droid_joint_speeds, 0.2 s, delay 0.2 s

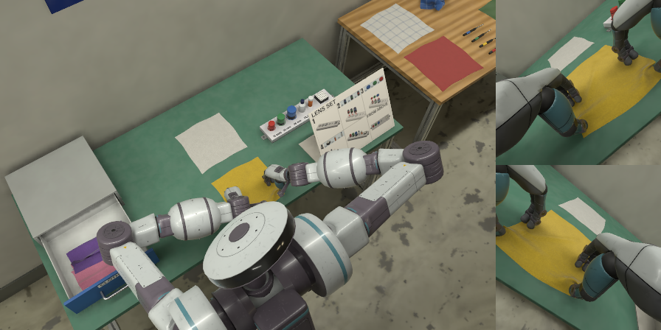R joints 78 88 -88 131 29 -43 64, 509 -384 33, 0 0 -100, 100 10 0, 45, tips 21 26 153, 30 91 155, 6 91 154. L joints 97 12 -105 116 30 -87 100, 523 -196 33, 1 0 -100, -98 21 -1, 45, tips 21 -25 153, 30 -91 155, 6 -91 154. Torso joints 474. Base. Camera -260 201 1742, 46 -27 -85, -57 -82 -5

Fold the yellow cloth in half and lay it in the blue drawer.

[-0.03, -0.01, -0.01, -0.02, -0.05, 0.04, 0.00, 0.62, 0.000, 0.000, 0.000, 0.000, 0.000, 0.000, 0.000, 0.000, 0.000, -0.03, 0.00, -0.02, 0.01, -0.04, 0.00, 0.02, 0.62, 0.000, 0.000, 0.000, 0.000, 0.000, 0.000, 0.000, 0.000, 0.000, 0.000, 0.000, 0.000, 0.00]
